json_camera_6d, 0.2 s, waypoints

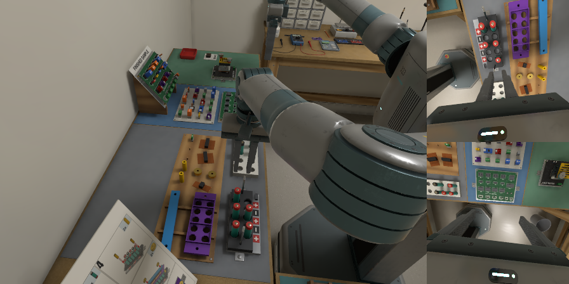R 212 -358 1012, -3 75 67, 18 -65 74, 128. L 81 70 735, -3 74 67, -99 -10 6, 24. Base. Camera 669, 3 -75 -67
{"right": {"position": [0.212, -0.358, 1.012], "rotation": [-0.984, -0.136, 0.114, 0.176, -0.653, 0.737], "gripper": 0.128}, "left": {"position": [0.081, 0.070, 0.735], "rotation": [-0.111, 0.661, -0.743, -0.993, -0.098, 0.061], "gripper": 0.024}, "base": [0.000, 0.000, 0.000]}

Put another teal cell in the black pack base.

{"right": {"position": [0.211, -0.359, 1.013], "rotation": [-0.984, -0.135, 0.114, 0.175, -0.652, 0.738], "gripper": 0.128}, "left": {"position": [0.101, 0.026, 0.784], "rotation": [-0.111, 0.660, -0.743, -0.993, -0.096, 0.063], "gripper": 0.024}, "base": [0.000, 0.000, 0.000]}
